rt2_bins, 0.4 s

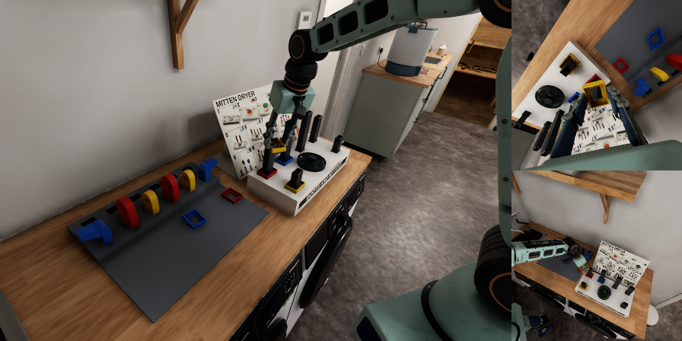R 564 161 238, 26 3 -96, -9 100 0, 45. Base. Camera -52 450 604, 76 -29 -58, -29 -95 9

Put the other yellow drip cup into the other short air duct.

0 145 53 134 128 133 74 177 128 128 128
